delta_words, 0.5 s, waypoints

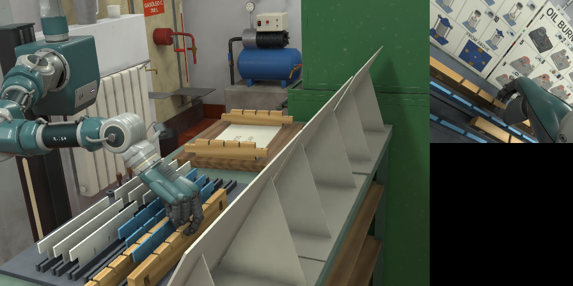R -97 489 891, 1 100 1, 90 0 -45, 9, tips 15 35 124, 24 59 126, 6 59 125, -10 40 62, -21 40 56. Base. Camera 551, -2 34 94, 100 7 0

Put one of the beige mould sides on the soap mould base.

R left 1 up 18 close 9t503525489i497484494m500487494r500501496l500501496 B500500500
